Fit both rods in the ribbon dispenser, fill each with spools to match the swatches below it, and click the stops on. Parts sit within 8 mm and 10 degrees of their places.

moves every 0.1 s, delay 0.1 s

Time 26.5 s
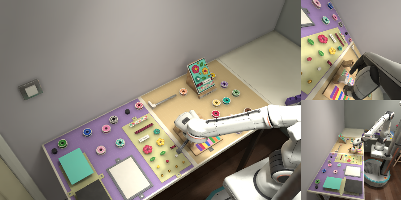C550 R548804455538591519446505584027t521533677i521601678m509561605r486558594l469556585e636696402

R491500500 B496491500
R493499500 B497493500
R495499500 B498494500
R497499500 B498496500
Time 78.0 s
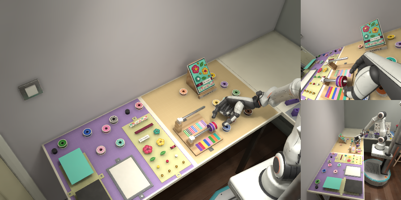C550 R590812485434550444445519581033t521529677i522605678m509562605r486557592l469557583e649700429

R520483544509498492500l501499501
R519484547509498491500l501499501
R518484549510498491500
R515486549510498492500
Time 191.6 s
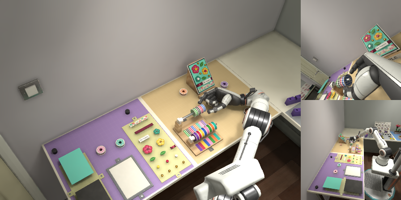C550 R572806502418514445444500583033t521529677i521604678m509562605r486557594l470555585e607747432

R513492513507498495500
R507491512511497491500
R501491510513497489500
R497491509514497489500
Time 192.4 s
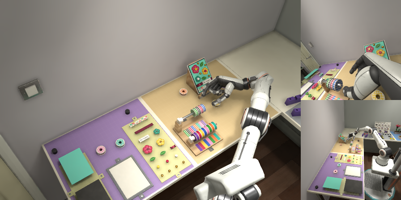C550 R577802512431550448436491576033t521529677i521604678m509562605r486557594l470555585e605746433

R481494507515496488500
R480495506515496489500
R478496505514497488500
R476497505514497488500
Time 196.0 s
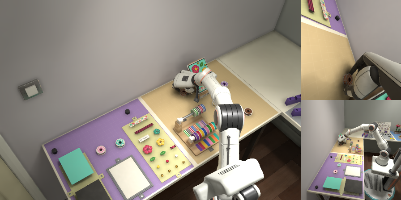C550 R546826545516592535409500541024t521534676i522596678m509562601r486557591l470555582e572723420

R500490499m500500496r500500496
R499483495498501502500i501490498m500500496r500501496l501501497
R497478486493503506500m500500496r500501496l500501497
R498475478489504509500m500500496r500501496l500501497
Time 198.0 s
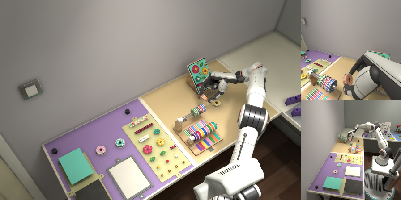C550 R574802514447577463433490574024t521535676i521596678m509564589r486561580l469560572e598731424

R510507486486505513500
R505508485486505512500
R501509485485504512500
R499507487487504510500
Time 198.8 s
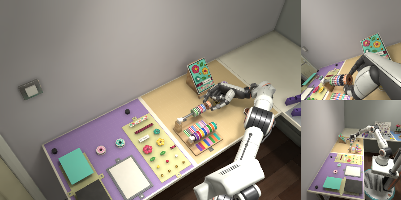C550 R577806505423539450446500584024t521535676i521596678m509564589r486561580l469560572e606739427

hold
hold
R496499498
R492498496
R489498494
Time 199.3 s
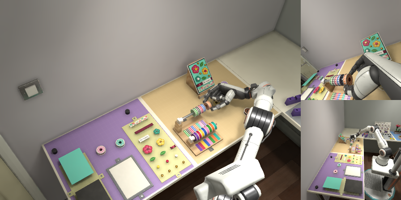C550 R576806504423539450446500584024t521535676i521596678m509564589r486561580l469560572e606739427

R489498492t501508499i501493499
R488499491t500503500i500498500
R487499491t500499500i500501500
R489498493t500498500
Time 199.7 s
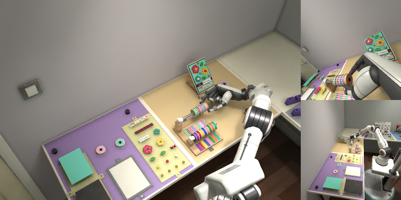C550 R572806502423539450446500584025t521535677i521597679m509564589r486561580l469560572e604735425

R493499495t500498500i500501500
Rt500498500i500502500
R499499498t500495500i500506500m500499503r500499502l500499502
Rm500499508r500500505
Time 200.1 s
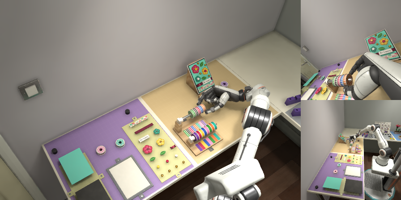C550 R568806500423539450446500584028t521532677i521599679m509564589r486561580l469560572e602733424

Rt501498500m500499508r500499506l501497507
Rm500500509r500495506l502496506
R503498501m500499508r500496506l501498507
R508496503m500499507r500499506l501499506
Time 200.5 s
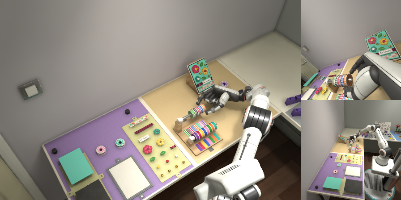C550 R568806500423539450446500584034t521528677i521604678m509563598r486559586l469556578e602733424

R514494507r500501505l500501504
R518492511r500500503l501500503
R514485508503498499500r500500502
R503477500506496496500
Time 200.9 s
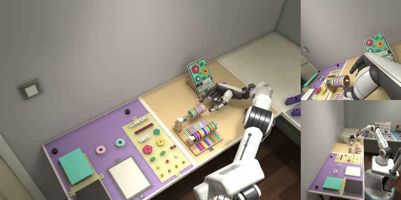C550 R574803503423539450446500584033t521529677i521604678m509562605r486557593l469556584e604736426

R488472491509495493500
R474472484511493492500
R462477479512493492500
R454482477512493492500
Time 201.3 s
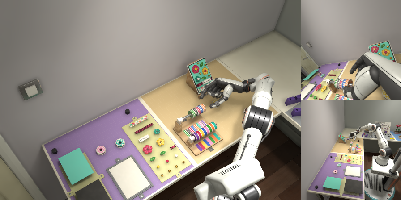C550 R571794501430552450440495580033t521529677i521604678m509562605r486557594l470555585e600729421

R449487476512493491500
R448492476512493491500
R448496476512493492500
R448498477512493492500
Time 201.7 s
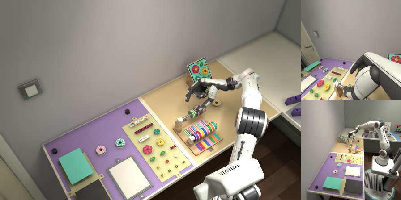C550 R550790491443569455431490571033t521529677i521604678m509562605r486557594l470555585e587715408

R447501478512493492500
R447503478512494492500
R447507478512494492500
R448509478512494492500
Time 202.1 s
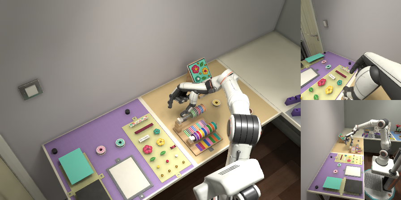C550 R528791482458582462422488561033t521529677i521604678m509562605r486557594l470555585e576707395

R448512479512494493500
R449514479512494493500
R449515479512494492500
R449516480512494493500
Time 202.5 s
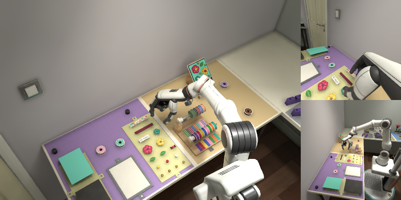C550 R506797474472592474415489551033t521529677i521604678m509562605r486557594l470555585e570704385

R449517480512494493500
R450518479512494493500
R450518479513493493500
R450519479513493493500
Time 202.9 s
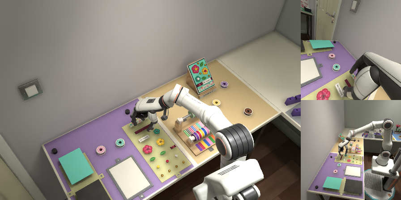C550 R485805466486598488409492540033t521529677i521604678m509562605r486557594l470555585e565703381

R451519480513494493500
R455518481512494493500
R465513485511494494500
R477508490508495496500
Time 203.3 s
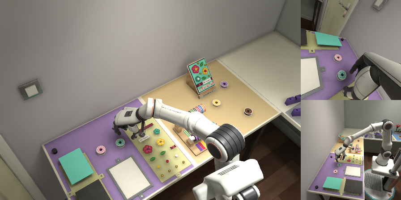C550 R465814459499600505405498530033t521529677i521604678m509562605r486557594l470555585e558705381

R488503495505497499500
hold
R500500499
hold
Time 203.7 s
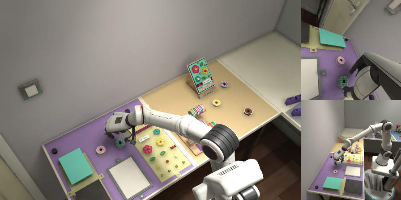C550 R458816457504599514403500525033t521529677i521604678m509562605r486557594l470555585e554705381

R501499500500500500500
hold
R501501500
R502507500
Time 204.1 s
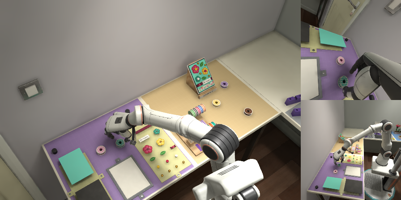C550 R458816457503599514403500525033t521529677i521604678m509562605r486557594l470555585e554705381

R503513500
R503517500
R502516499t500503500i500495500
R501513499t500505500i500493500
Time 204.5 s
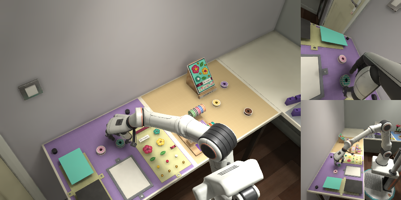C550 R459822457503599513403500525033t521529677i521604678m509562605r486557594l470555585e553706383

R501509499t500505500
Rt500504500i500493499
Rt500501500i500496499
R501499500t500504499i500493498m500500499r500500498l500500498
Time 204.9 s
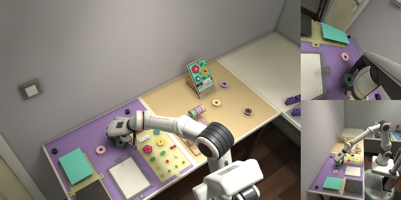C550 R459826457503599514403500525026t522533677i521598679m509562605r486557594l470555585e551707384

Rt500508498i501491498m500500495r500500496l501500496
Rt501511498i501490498r500500496
Rm500500495r500500496l501501496
R502499500m500500496r500500496l501501496
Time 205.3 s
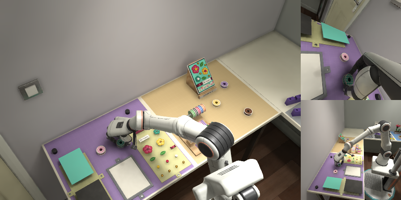C550 R459826457503599513403500525025t521533676i521596678m509562601r486557590l470556582e551707384

Rm500500496r500500496
Rm500500496r500501496l500501497
Rm500500496r500501496l500501497
Rm500500496r499501496l500501497
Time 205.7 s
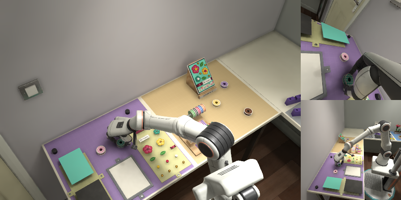C550 R459826457503599513403500525025t522533676i521597678m510562596r486557585l470557577e551707384

Rm500500496r499501496l500501497
R501495500
R502489500m500502498r500502498l500501498
R509483505498501502500
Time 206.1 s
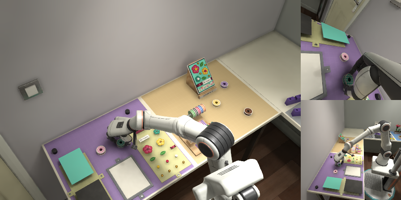C550 R459826457503599513403500525025t522533676i521597678m510562591r486558581l469558573e552707384

R521478514494503505500
R533474522490504508500m500501499r499502499
R541472527488504510500
R545474529488504511500
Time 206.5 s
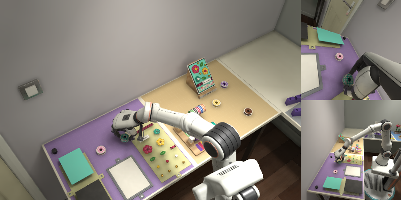C550 R466817462497600506404495529026t522533676i521597678m510564590r486560580l469559572e557705383

R547477530488504511500
R547479530487504510500
R548481530487504510500
R549483530487504510500
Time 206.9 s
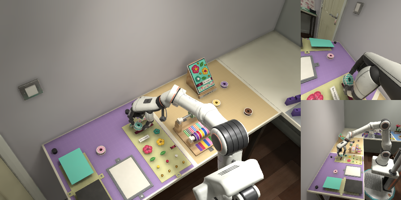C550 R485806473480597489408485536026t522533676i521597678m510564589r485561579l469559572e564705387

R549484530487504510500
R549486530488504509500
R549487530488504509500
R549487529487504510500
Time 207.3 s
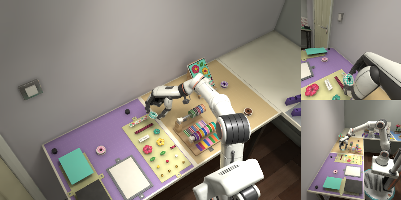C550 R504799485464590475413478545026t522533676i521597678m510564589r485561579l469559572e570709399

R549488528487504510500
R550490528487504510500
R551491527487504510500
R551493525488504511500
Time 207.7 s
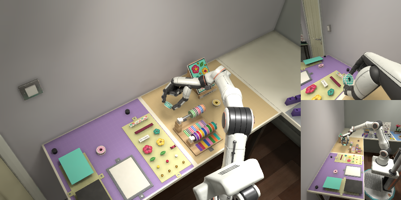C550 R525793497449577462420474554026t522533676i521597678m510564589r485561579l469559572e578717413

R552494524488504511500
R552497523488504510500
R553500521487504510500
R554505517487504511500
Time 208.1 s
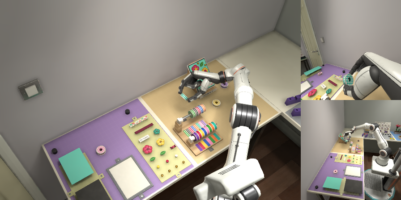C550 R546789508435561454428472564026t522533676i521597678m510564589r485561579l469559572e590730425

R553511512488504511500
R548519504488504511500
R542525496487504511500
R531529488487504511500
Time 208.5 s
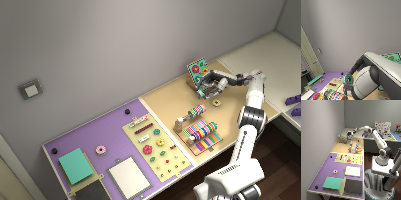C550 R568792513424541449437473573026t522533676i521597678m510564589r485561579l469559572e603746434

R521532482488504510500
R510528482490503509500
R502520485492502507500t500510498
R499510491495501504500
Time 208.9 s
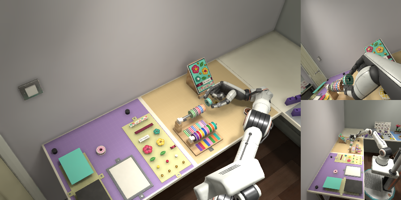C550 R578804507416519449446477581026t522533676i521597678m510564589r485561579l469559572e610753434

R499503496
hold
hold
hold
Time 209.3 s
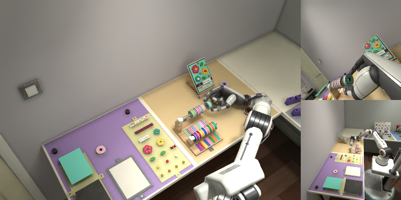C550 R578806505415513449448479583026t521533676i521597678m510564589r485561579l469559572e611754434

hold
R499499498
R498499498
R498499498
hold
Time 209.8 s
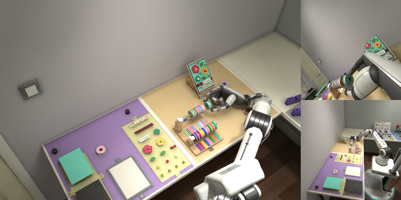C550 R577806505415514449447479582026t521533676i521597678m510564589r485561579l469559572e611754434

hold
R499499499
R496498498500499500500
R492497496500498500500
R490498494
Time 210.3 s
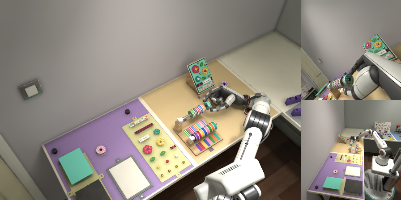C550 R576806505416514448446479582026t521533676i521597678m510564589r485561579l469559572e610754434

R489499492t500507499i501493499
R488498491t500502500i500498500
R486498490t500499500i500501500
R489499492t500499500i500501500
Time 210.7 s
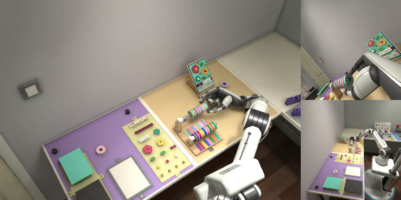C550 R571806502416514448446479582027t521533677i521597678m510564589r485561579l469559572e608751434

R493499495t500498500i500502500
Rt500498500i500502500
R499499498t500496500i500503500
hold
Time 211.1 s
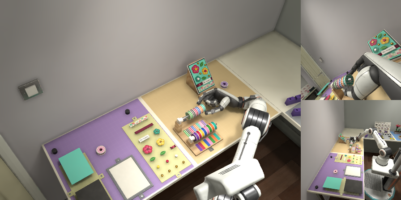C550 R569806500416514448446479581030t521530677i521600678m510564589r485561579l469559572e606748433

Rt500499500i500503500m500498505r500499502l500499502
Rm500499508r500497509l501497508
R503498501m499499508r501499507l500499506
R508497504m499500509r500499504l501499503
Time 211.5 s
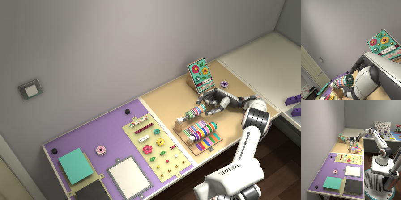C550 R569806500416514448446479581033t521529677i521603678m509563595r486558585l469557577e607748433

R514496507m499499508r500498505l501498504
R519495510m500500503r500497505
R515492507503499498500m500500503r500499506l501499505
R506486500507497496500m500500503r500500503
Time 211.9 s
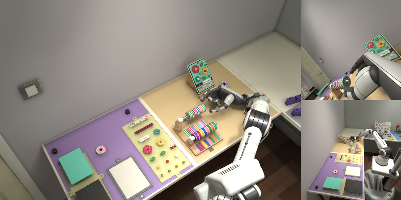C550 R575804504416514447446479581033t521529677i521604678m509562602r486556591l469555582e609752434

R493482491510495494500m500500503r500501502
R484480485511494494500
R474480481512494493500
R466481478512494493500
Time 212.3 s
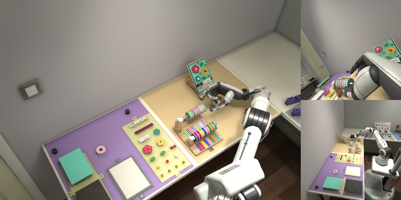C550 R572798500422529445438473574033t521529677i521604678m509562605r486557594l470555584e607746431

R459482476512494493500
R454486475512494493500
R451489475512493493500
R449491475512493493500
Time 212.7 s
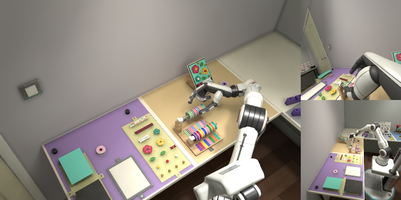C550 R554793490431547446429468562033t521529677i521604678m509562605r486557594l470555584e596729423

R448494476511494493500
R447497477512495493500
R447500478512495493500
R447501478512494493500
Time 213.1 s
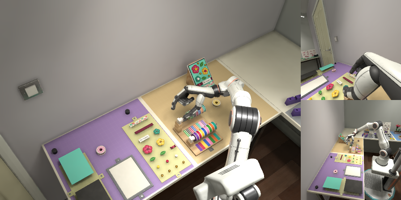C550 R532792480442564450420466549033t521529677i521604678m509562605r486557594l470555584e584718413

R446504478512494493500
R447506478512495493500
R448508479512495493500
R447508479513495493500
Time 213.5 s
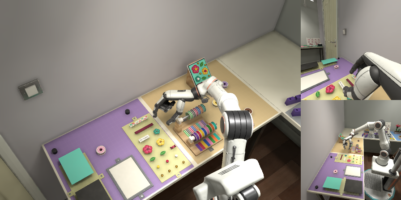C550 R510795472454578457412468536033t521529677i521604678m509562605r486557594l470555584e574711403

R446510479513495493500
R448510480513495494500
R448511480513495494500
R448512479512496494500
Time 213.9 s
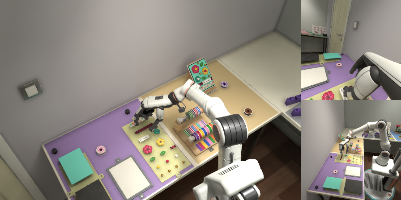C550 R488801464467589469406473522033t521529677i521604678m509562605r486557594l470555584e566708395

R448512479512495494500
R448513480513495494500
R448513480513495494500
R447513479513495494500
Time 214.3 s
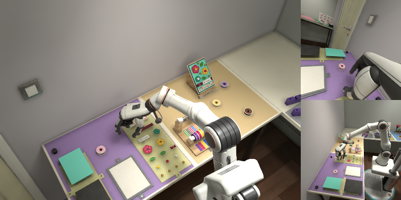C550 R466807457480596483402481510033t521529677i521604678m509562605r486557594l470555584e558707391

R449513480513495495500
R451513480513494495500
R457512482513494495500
R463509483513495494500
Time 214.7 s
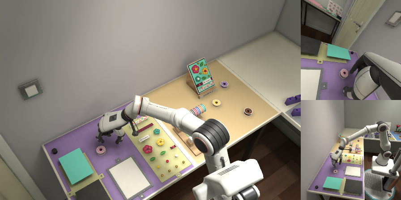C550 R445814450491600499400491498033t521529677i521604678m509562605r486557594l470555584e549709389

R473507487511496495500
R482503492508496497500
R492501496505498499500
hold
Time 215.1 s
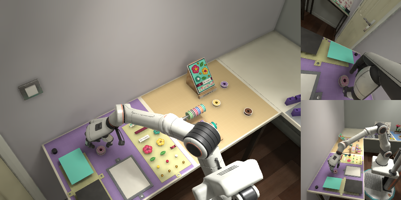C550 R435817446499599513400500491033t521529677i521604678m509562605r486557594l470555584e542711388

hold
hold
hold
hold
R502499500
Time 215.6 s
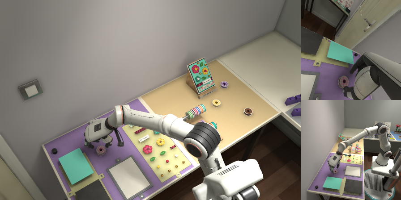C550 R435817446499599514400500491033t521529677i521604678m509562605r486557594l470555584e542711387

R503499501
hold
hold
hold
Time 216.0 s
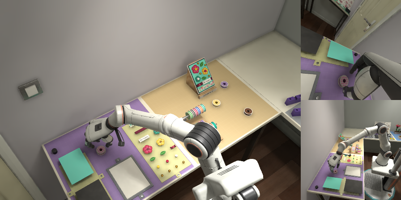C550 R435817447498599514400500491033t521529677i521604678m509562605r486557594l470555584e542711387

R501506499
R501513499
R501517499
R501515499500499500500t500503500i500496500
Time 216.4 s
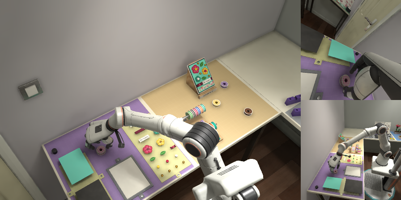C550 R435821446499599514400500491033t521529677i521604678m509562605r486557594l470555584e541712388

R502512499t500505500i500494500
R502508500i500494500
R501504500t500504500i500494500
Rt500504500i500493500
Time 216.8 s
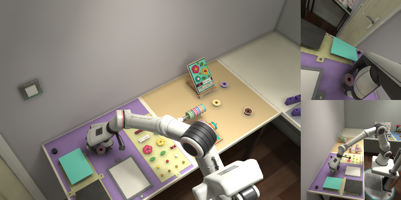C550 R435826446499599514400500490026t521533677i521599678m509562605r486557594l470555584e539713389

Rt500502500i500496499
Rt501506499i501493498m500500497r500500497l500501498
R502498499t501510498i501490497m500500495r500500496l501501496
R501493499i501491498r500500496
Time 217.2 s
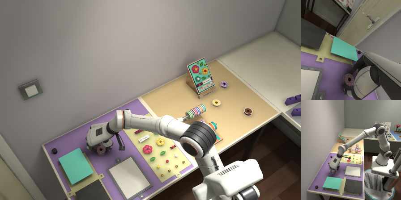C550 R435826446499599514400500490025t521534677i522597678m509562603r486557592l470556583e539713390

R503487501500501500500t501511498i501490498m500500495r500500496l501501496
R514482509496503502500m500500496r500500496l501501496
R527481518492505504500m500500496r500500496
R537480526489506506500m500500496r500501496l500501497
